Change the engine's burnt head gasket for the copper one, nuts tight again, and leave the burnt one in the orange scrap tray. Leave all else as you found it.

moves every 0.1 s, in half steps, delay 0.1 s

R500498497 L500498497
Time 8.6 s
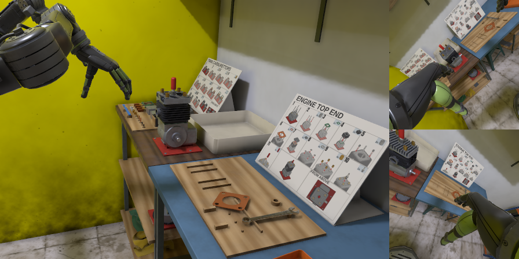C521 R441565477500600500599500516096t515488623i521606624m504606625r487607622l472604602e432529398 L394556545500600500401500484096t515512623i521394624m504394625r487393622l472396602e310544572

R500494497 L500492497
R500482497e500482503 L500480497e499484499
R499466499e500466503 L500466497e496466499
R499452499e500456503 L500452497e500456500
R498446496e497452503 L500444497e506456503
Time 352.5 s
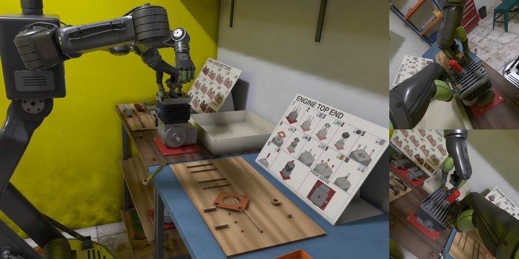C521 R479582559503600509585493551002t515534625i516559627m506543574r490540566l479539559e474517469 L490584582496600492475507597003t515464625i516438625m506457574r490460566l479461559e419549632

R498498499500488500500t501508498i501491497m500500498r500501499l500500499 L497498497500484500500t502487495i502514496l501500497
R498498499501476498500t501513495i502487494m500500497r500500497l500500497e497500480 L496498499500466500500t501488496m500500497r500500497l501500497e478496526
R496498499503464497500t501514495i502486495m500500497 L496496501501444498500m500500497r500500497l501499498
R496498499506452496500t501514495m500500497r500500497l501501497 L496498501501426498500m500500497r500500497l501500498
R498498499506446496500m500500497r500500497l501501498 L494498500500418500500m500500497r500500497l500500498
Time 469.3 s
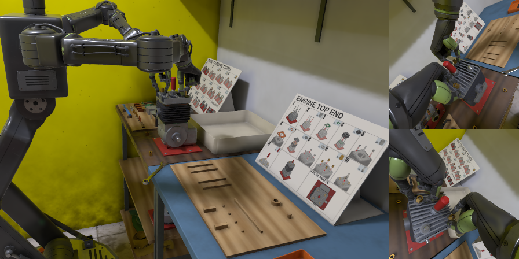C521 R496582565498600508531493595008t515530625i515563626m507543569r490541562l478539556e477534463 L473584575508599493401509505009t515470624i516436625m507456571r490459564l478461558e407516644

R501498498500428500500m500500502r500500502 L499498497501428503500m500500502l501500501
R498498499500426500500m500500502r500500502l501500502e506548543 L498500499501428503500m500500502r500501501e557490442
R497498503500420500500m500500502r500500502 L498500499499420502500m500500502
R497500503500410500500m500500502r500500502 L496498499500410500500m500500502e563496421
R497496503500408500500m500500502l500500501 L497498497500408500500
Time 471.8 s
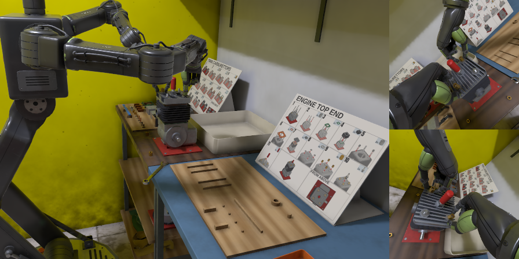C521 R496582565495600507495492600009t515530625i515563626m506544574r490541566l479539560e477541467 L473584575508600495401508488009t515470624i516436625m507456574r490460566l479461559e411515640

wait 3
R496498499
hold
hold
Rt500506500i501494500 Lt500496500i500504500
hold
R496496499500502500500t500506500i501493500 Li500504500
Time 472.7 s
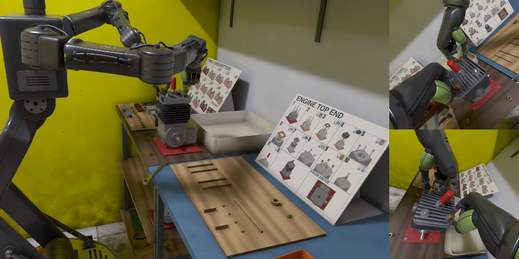C521 R496582565495600507495492600003t515533625i516559626m506544574r490541566l479539560e477541467 L473584575508600495401508488005t515467624i516438625m507456574r490460566l479461559e411515640

R496496499500506500500t500502499 L498498499500504500500t500497500i500499500
R496498499500520500500t501506498i501493498r500500499 L498498499501518498500t500497500
R496498499500536500500t501511496i501488495m501500497r500500497l501500498 L497498501500532496500t500497500
R496498499498554499500t502514495i502486494e497470484 L496498500498544495500t500499500i500502500e467504526
R496498499498566499500t502513496m500500497r500500497l501500497e498478489 L497498501498554493500t500495498i500507498m500500499r500500499l500500499
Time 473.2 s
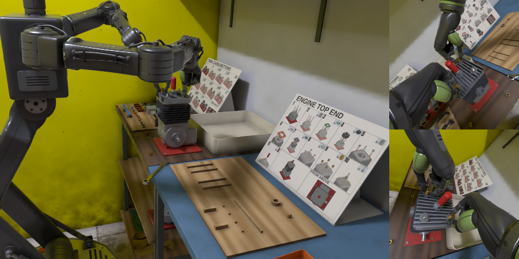C521 R496582565497600508522493597001t514535624i516558626m506544572r490541564l479539558e477537464 L473584575509599493401510510003t515464624i516437625m507456574r490460566l479461559e406516645

R496498499500568500500m500500497r500500497l501500497e500508500 L497498501498558493500t500491497i501512497m500500497r500500497l500500497
R496498499502560501500m500500497r500500497e501528509 L498498499498550493500t501489496i502513496l501500497
R496498499502548501500t503513496m500500497r500500497l500500498e500536517 L498498499498540495500m500500497r500500497e487476501
R496496499500542500500m500500497r500500497l500500498e501534520 L496498499497536497500t500489497m500500497r500500497l501499498
R496496499501542498500e501534526 L496498499500534496500m500500497l501499498
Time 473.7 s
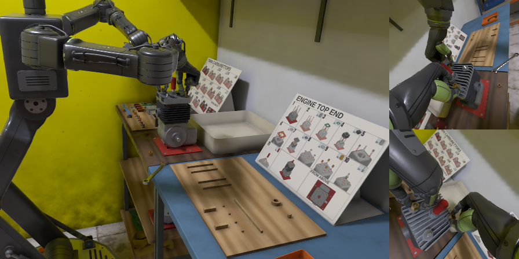C521 R496582565501600509567493574001t514535624i516558626m506544568r490540560l479539554e477543466 L473584575510599487416515552000t515463624i515439625m507456570r490460562l479460556e400512647

R496498500501542498500m500500497r500501497l500501498 L498496499500534496500m500500497r500500497l500500498
R496496500500544500500 L500496500499538497500m500500497r500499497l500500498e500550517
R496498499500548500500m500500497 L500498500499540497500
R496498500498544499500r499501499l500501499 L497498501499538497500t502489496m500500497r500499498l500499498
R496496500498526499500 L496496499498524499500
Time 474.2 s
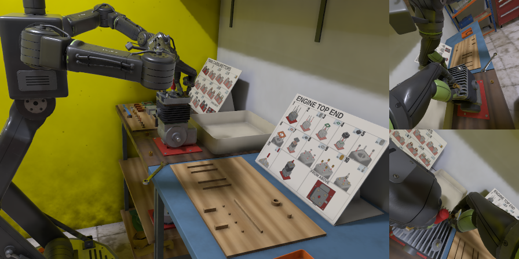C521 R496582565505600508592492539001t514535624i516558626m507544564r490541557l479540552e478546475 L474584576507598483438518577000t515463624i516440625m507456566r490459558l478460553e400523650

Li502512496m500500497r500499498
Rt504513496m500501499r500501499l500501499
R496498499500500500500 Lm500499498r500499499l500499499
hold
hold
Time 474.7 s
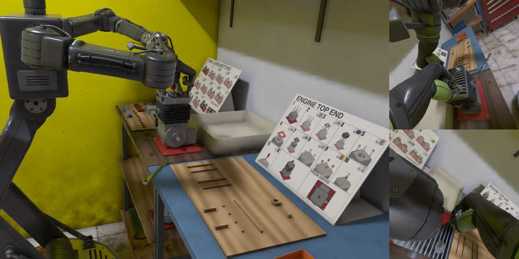C521 R496582565505600507593492536001t514535624i516558626m507545563r490542556l478542551e478546476 L474584576506598482441518579001t515463624i515439625m507455563r490458556l478458551e400524650

Rt504512496i502487495r500501500 Lt501490497r500499499
R498496499500498500500t502506498i501494498 L496496499501498498500t500495498i501506498r500499500
R498496499500492500500t500499500i500501500r500499500 L496496499501494498500t500501500i500499500r500501500
R498496499500480500500t500498500i500502500r500499500 L496498499500480500500t500502500i500498500r500501500
R498496499500468500500t500496500i499504500 L496498499500466500500t501503500i500497500
R499498497502462501500 L497498497501462503500
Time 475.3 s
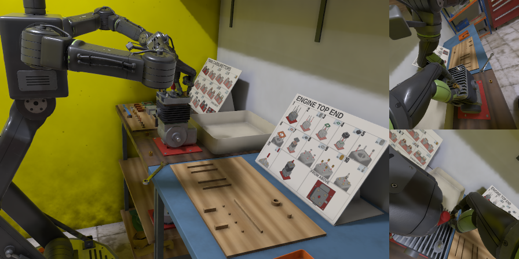C521 R495582565504600508589493546005t514533624i516560626m507545563r490542556l478542551e478546473 L473584576509598483433518572004t515465624i515437626m507455563r490458556l478458551e399518649

R500498496502462501500i499503500m500500501l500500501 L497498497502464505500e508450479
R501498496500464500500t501499500m500500502r500499502l500499501 L498498495502464505500
R501498498500464500500i500501500m500499507r500499506l501498505 L497500497502462505500t500502500i500501500m500501505r500501504l500501501
R500498500500464500500m500499504r500499505l501499503e498492478 L498498499503462503500m500501506l501502505
R498498499500460500500m500499507l501499506 L498498499501458503500t500502501r500501507l500502504
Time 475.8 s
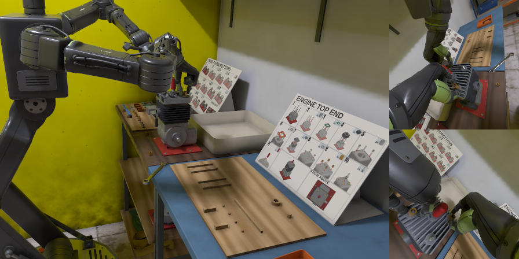C521 R496582565501600509567493574009t514530624i515564626m507544567r490541560l478540554e477546466 L473584575509599488412514545007t516467624i515436626m507456565r490459558l478459552e401512646

R498498499500442500500m500500505r500500502 L499498497502442507500
R499500497499426502500m499500505r500500502l500499504 L500498496501428509500m499500502l500500502
R503498499500422500500r500500502l500500502 L500498496501420509500t500501500r500500502e555490456
R500498500502420501500m500500502r500500502 L498498495500418504500m500500502
R498498499502418501500m500500501r500500502e506510547 L497498497501418503500m500500502r500500502l500500502
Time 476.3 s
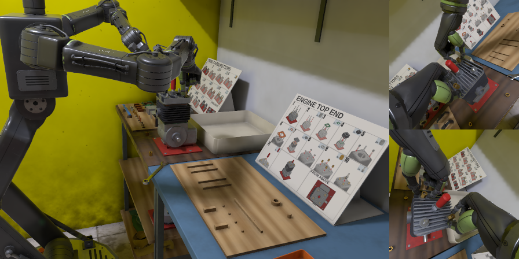C521 R496582565496600507512493599008t515530624i515564626m506544573r490541563l478539559e477547467 L473584575508600495401507485008t515469625i515436626m506456570r490460564l478460556e413513638

R497496501500412500500r500500502 L498498499499412502500m500500502
R497496503500402500500 L498500499500404500500m500500502e567500416
R497498503500406500500 L496500499500408500500m500500502l501501502
R497498501501420498500 L496498499501420503500m500500502
R496496500501446498500 L494498498501446503500m500500502
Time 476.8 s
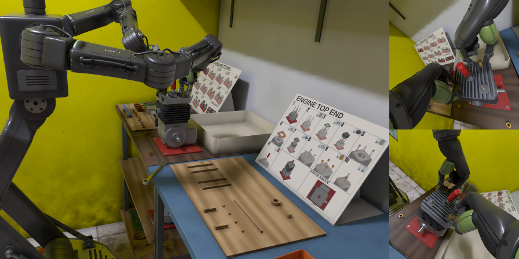C521 R496582565492600502434493575008t515530624i515564626m506544574r490541566l478539559e477546490 L474584575509600502445506417009t515470624i516436626m506456572r490460566l479461559e428514618

R496496500500476500500 L494498498500476500500
hold
hold
hold
hold
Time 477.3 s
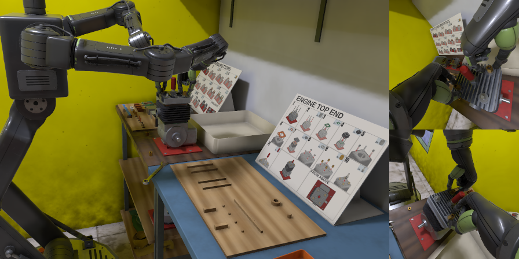C521 R496582566492600501422493563008t515530624i515564626m506544574r490541566l478539559e476545494 L473584575508600503460506408008t515470624i516436626m507456574r490460566l479461560e430515616

L500500500
R498500499
R498500499
L498498499
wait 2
R498498499500488500500t500504500i500494500 L498498499500484500500t499495500i500505500e506498485
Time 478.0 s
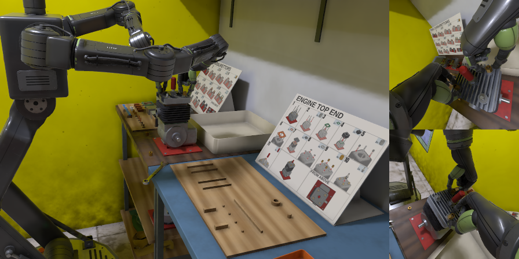C521 R497582566492600501422493563008t515530624i515564626m506544574r490541566l478539559e476545495 L474584575508600503460506408008t515470624i516436626m507456574r490460566l479461560e430515616

R498498499500478500500 L498498499500470500500
Ri501493499 L498496499500480500500t500495500i501506500
R496498499498500499500t500504500i500498499 L497498501500496500500t501500500i501506500
R496498499498516499500e504496478 L498498499500516500500t500498499i500502499
R497498497501534498500t501500500i500497499 L498498499500536500500t501492498i501505498m500500499r500500499l500500499
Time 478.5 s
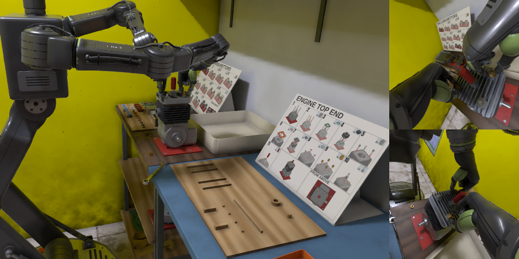C521 R496582566492600500418493557002t515534624i516560626m506544574r490541566l478539559e476543497 L474584575508600504471506404003t515468625i516442626m507456574r490460566l479461560e431514614

R498498495501560498500t501505498i501492498m500500499r500500499l500500499 L497498501500562500500t501487496i502509496m500500497r500500497l500500498
R497498497500584500500t501509497i502487496m500500497r500500497l501500497 L497498501500586500500t501485495i502513495l501500497e456484567
R497498497500596500500t502512496i503485495 L497498501501596498500m500500497r500500497
R497498497503596499500m500500497r500500497 L497498501501596498500m500500497r500500497l501499497
R497498497503588499500m500500497r500500497l501500498 L497496501501588498500t501487496m500500497e438508575
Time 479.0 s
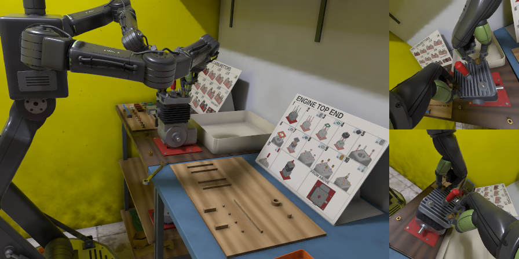C521 R496582565494600505473494596001t514536624i516559626m506544572r490541563l479539557e477546471 L474584575509600498416507446001t515465624i516442625m507456571r491460563l479461557e418512632

R496496499502580501500m500500497l500500498 L496496500501580498500m500500497r500500497l500500498
R494498498502578501500i501486495m500500497r500500497l500500498 L496498500499578497500m500500497r499500497l500500498e441508555
R494498498501576498500m500500497l500500498e497508490 L496498500498578493500
R494498500501574498500m500500497r500501497l500501498e497542514 L495498502497574490500t501488496m500500497r500499498l500499498
R496498500500560500500e498546523 L496498500496558492500
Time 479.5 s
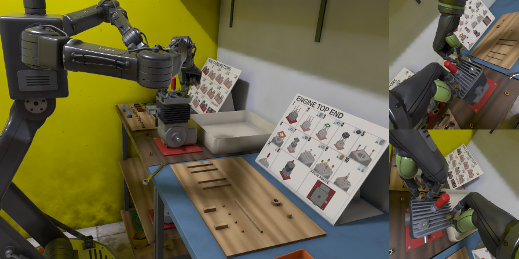C521 R496582565499600508546493589001t514535624i516558625m506544567r490540559l479540554e476547464 L473584575510599492403511520000t515464624i516441626m507456566r490460559l479460553e403514646

R496498500500542500500t503512496m500500497l500501498 L496498500497542497500t501490497m500500497r500499498
R496498500500534500500i502487496r499501498 L496498500496536499500m500499498r499499499l500499499e492466493
R496498500500534500500 L496498500497534497500
R496498500500534500500i502488496m500501498r499501499l500501499 L496498500499532497500e502490494
R496498500500534500500 L496500500499532497500i503515495r500499499l500499499
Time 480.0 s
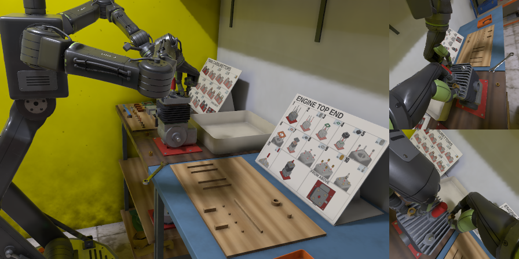C521 R496582565503600509576492564001t514534624i516557626m506544564r490542556l478541551e477550469 L473584575510599487419516556000t515463624i515440626m507455563r490459557l478459552e400509645

R496498500500536500500 L496500499498538499500e499576527
R496498500497540501500 L496498499497542501500
R495498502497534501500 L494498500497536501500
R496498500500518500500 L494498498498520499500
hold
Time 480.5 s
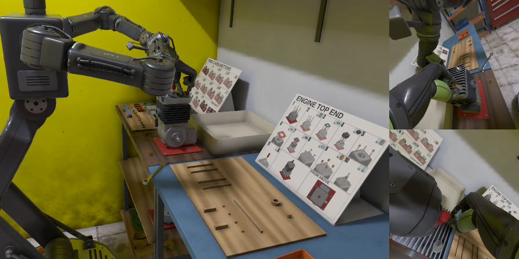C521 R496582565505600508593493537002t514534624i516557626m506545562r490542556l478542551e477551476 L474585576506598483441517579000t515463624i516440626m507455563r490458556l478458551e400524650

hold
R497498501500498500500t504511497i502490497r500501500 L496498499500498500500t501493498i501514496r500499500
R497496501500494500500t502505499i501496499 L498496499500492500500t500497499i500506498
R497496501500480500500t500499500i500501500r500499500 L499498497500478500500t500501500i500499500r500501500
R499496502500466500500t499497500i499503500r500499500 L498498499500466500500t501503500i501497500r500501500
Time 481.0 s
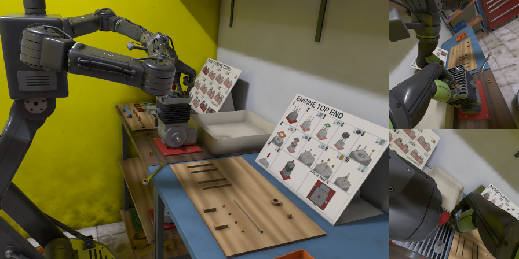C521 R496582565505600508592493540003t514534624i516558626m506545562r490543556l478542551e477551475 L474584576507598483438518576001t514464624i516440626m507455563r490457556l478458551e400522650

R500498500500462500500t500496500i499504500 L496498499502462501500t500504500i500495500e502442484
R501498498500462500500 L497498497503462503500e506454483
R501498496500462500500t501499500i500504500m500500502r500500501l500499501 L498500495502462505500t500502500
R500498496500462500500i500502499m500497504r500498503 L497500497500460504500t501501500m500501502r500500501l500501501
R499498497500462500500m500500505r500499506l501498505e499492480 L497498497500460504500t501501500i500501499m500501504r500500503
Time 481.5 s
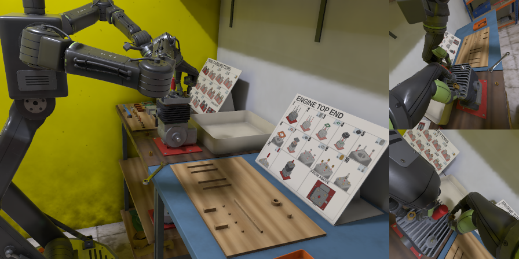C521 R496582565502600509571493570009t514530624i515563626m506545563r490542557l478541551e476550467 L473584575510599488415515551007t514467624i516435626m507455563r490458556l478458551e400513647

R498498499500456500500m500499507l501499504e500486483 L499498497502454505500t501502501i500501500
R498498499500438500500r500500503l501498504 L499498497502440507500l500500501
R501498498502426501500m500501504r500500502l501499503 L500498496501426509500m500500502r500500502l500500503
R503498499502420501500m500500502r500500502 L500498496502418507500t500501500e561490450
R500498500500416500500m500500502r500500502l500500502 L500498496500416504500m500500502r500501503
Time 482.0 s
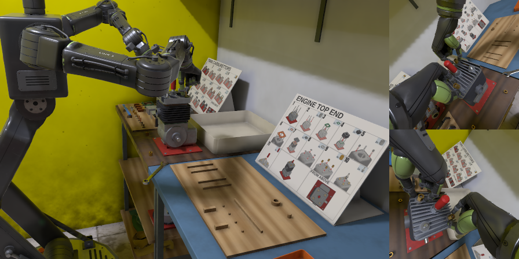C521 R496582565497600508524493597009t514530624i515564625m506544571r490540563l479538557e476549465 L473584575508599494400508498008t515469625i516435626m507456568r490458560l478459553e410514640

R498498499500414500500t501500500r500500502 L499498497499414502500m500500502r500501503l501500502e566492431
R497500501500408500500m500500502r500500502l500500501 L496500499499406502500i499501499r500502503
R497498503500402500500l500501501 L496498499502402501500m499500502r500501503e566500413
R495496502500408500500 L496498499502410501500m499500502r500500502l500500502
R496496500500424500500e494466598 L497498497499426502500m500500502r500500502
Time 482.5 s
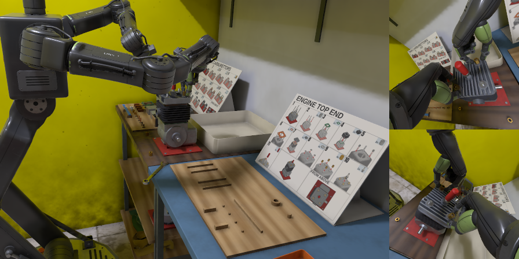C521 R497582565492600503443493582009t515530624i515564625m507544574r490541566l478539559e477548487 L474584575510600501437507423008t515469624i515436625m506456570r490460564l478459556e427514620

R496496500500456500500 L496498499499456502500m500500502
Lm500500502r500500501l500501501
Lm500500502l501502502
L496498499500500500500m500500502
L498500499
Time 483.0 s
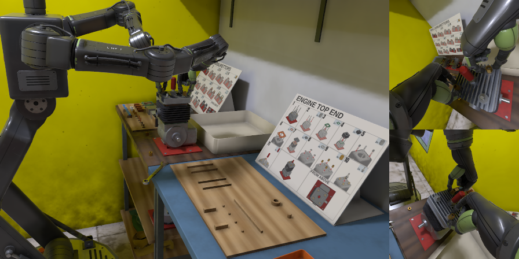C521 R496582566491600501423492563009t515530624i515564625m507544574r490541566l478539559e476545494 L473584575508600503460506409008t515469624i515436625m506457573r490460566l479461559e430515616

hold
hold
R498498499501502498500 L498498499500504500500
R498498499501512498500 L498496499500516500500
R496498499500526500500 L497496501500530500500
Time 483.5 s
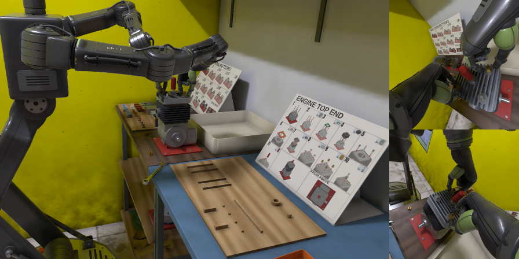C521 R497582566492600501424493565009t515530624i515564625m507544574r490541566l478539559e477545493 L474584575508600503457506410008t515469624i515436625m506457574r490460566l479461559e429515617

R496498499500544500500 L496498500500554500500e472488541
R496498499500562500500 L497498501500578500500
R497498497500572500500 L497498501501588498500
R496496499500572500500 L497498503501590498500e438500577
R496498499502562501500 L497498503500578500500
